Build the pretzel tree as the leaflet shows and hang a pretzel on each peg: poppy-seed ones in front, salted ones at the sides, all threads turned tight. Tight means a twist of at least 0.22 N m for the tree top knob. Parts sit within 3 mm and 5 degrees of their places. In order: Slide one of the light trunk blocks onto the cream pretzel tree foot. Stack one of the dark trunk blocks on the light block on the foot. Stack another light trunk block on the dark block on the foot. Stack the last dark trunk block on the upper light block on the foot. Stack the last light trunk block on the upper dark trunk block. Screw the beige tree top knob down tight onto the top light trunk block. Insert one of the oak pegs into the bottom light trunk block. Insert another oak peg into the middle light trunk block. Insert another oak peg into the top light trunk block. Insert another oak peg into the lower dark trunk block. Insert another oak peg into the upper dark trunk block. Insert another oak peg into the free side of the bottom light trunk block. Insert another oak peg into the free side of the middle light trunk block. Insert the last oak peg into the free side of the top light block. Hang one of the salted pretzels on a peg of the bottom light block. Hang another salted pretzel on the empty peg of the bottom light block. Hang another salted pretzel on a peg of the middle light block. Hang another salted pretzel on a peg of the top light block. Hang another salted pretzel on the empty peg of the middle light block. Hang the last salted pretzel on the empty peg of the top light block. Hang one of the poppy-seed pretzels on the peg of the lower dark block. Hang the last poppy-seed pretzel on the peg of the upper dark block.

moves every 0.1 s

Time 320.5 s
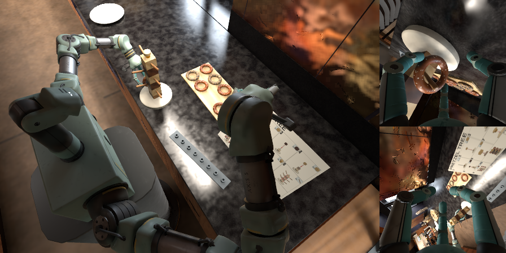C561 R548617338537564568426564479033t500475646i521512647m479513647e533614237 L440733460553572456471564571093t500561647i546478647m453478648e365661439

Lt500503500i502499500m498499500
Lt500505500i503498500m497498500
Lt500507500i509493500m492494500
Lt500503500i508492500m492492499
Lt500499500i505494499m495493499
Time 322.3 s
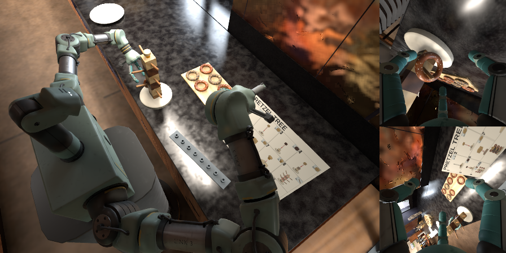C561 R545637353540568562428565475102t500440647i551529647m449529647e537617248 L434729467553572456471564571113t500564647i556468647m444468647e365660439

R496556546494500497500t500499500 L488488512
R497556548494501497500 L490490509
R498555548494501497500 L492493507
R498554549494501497500 L496495503
R499554548494501497500 L498497500
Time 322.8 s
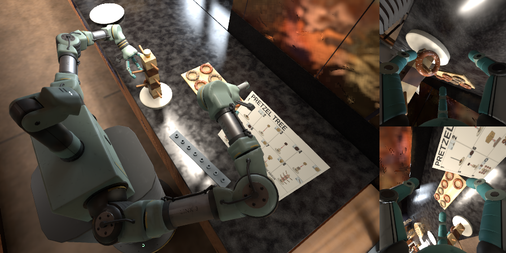C561 R544664376544572554431565469104t500440647i552530647m448530647e540624274 L431726471553572456471564571113t500564647i556468647m444468647e366660439

R499555548494501496500e494523560
R499555547494501496500e490524560
R499555545494501497500
R500555543494501497500
R501556539494501497500
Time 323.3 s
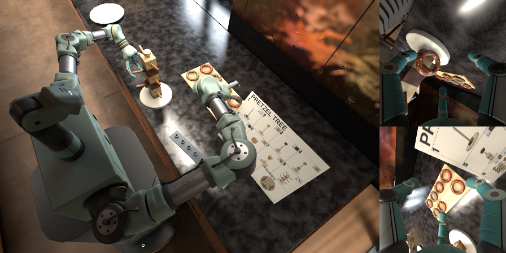C561 R544690398548575546434565463104t500440647i552530647m448530647e535636300 L431726471553572456471564571113t500564647i556468647m444468647e365660439

R502557536495500497500
R503556533495501497500
R503555530495501497500
R502549526495501497500
R502542521496500498500
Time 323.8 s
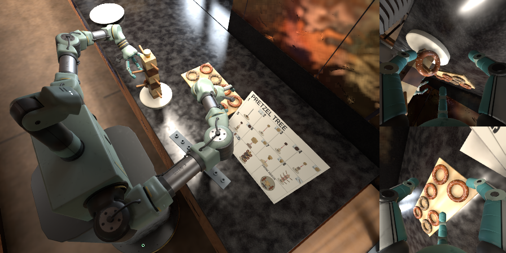C561 R545716412552577538436564458104t500440647i552530647m448530647e525653320 L431726471553572456471564571113t500564647i556468647m444468647e365660439

R502532516497500498500
R502524511
R501514506
R501505501500500499500
R500499499
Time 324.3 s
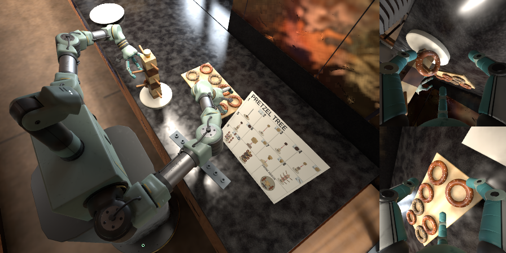C561 R546725417553577536437564456104t500440647i552530647m448530647e518662326 L431726471553572456471564571113t500564647i556468647m444468647e365660439

hold
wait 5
R500498496
hold
hold
R500498498
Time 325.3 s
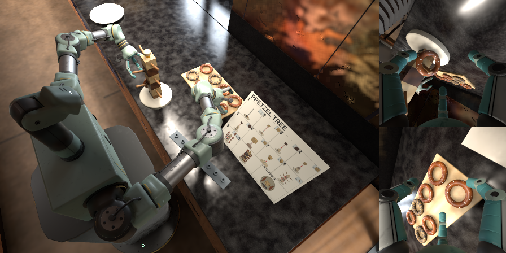C561 R546724417553576536437565456104t500440647i552530647m448530647e519662326 L431726471553572456471564571113t500564647i556468647m444468647e365660439

hold
hold
R500503500
R501508501
R503514502
R505516502
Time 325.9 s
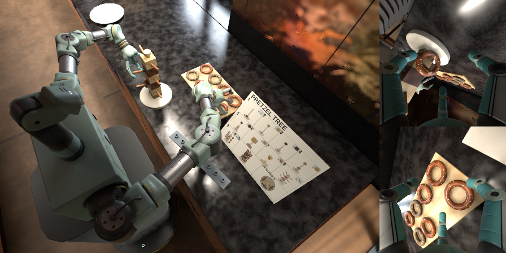C561 R547728418553577536437564456104t500440647i552530647m448530647e517664327 L431726471553572456471564571113t500564647i556468647m444468647e365660439

R504516502
R503516501500500501500
R501513500
R501512498
R499508498
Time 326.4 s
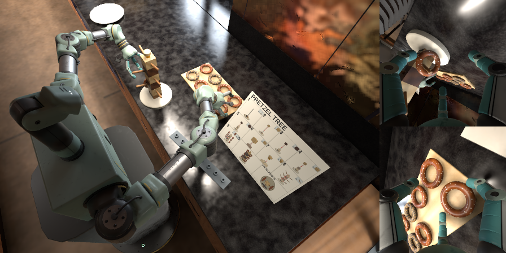C561 R549735419552577536437564456104t500440647i552530647m448530647e514670329 L431726471553572456471564571113t500564647i556468647m444468647e365660439

R500506498
R499503498
hold
hold
hold
Ri490495500m510495500
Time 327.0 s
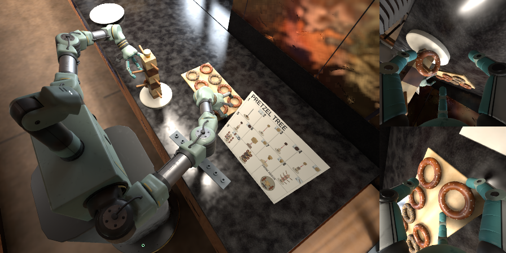C561 R549737419552577536437564456103t500440647i552529647m448530647e514672329 L431726471553572456471564571113t500564647i556468647m444468647e365660439

Ri486492500m514492500
hold
Ri480491498m519491498
Ri480493498m520493498
Ri481495498m519495498
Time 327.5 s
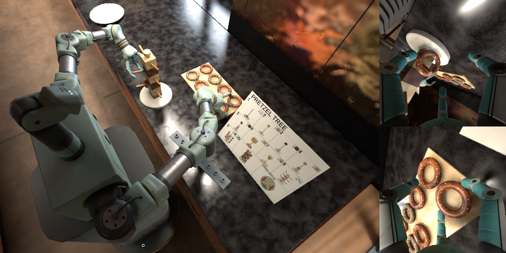C561 R549737419552577536437564456093t500439647i546522647m454522647e514672329 L431726471553572456471564571113t500564647i556468647m444468647e365660439

Ri482498499m518497499
Ri482498498
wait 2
R499493498
R499488498
R497483497501501501500
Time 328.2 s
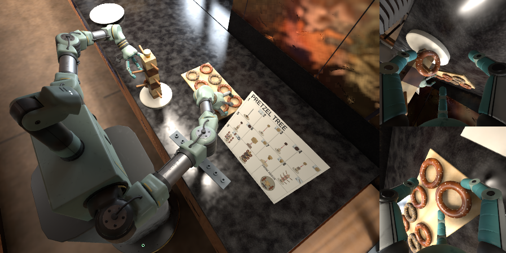C561 R549735419552577536437564456092t500439647i545522647m454522647e514670329 L431726471553572456471564571113t500564647i556468647m444468647e365660439

R494482494502503503500
R490480491503505507500
R485480488505507512500
R478484486506510517500
R473488483507513521500
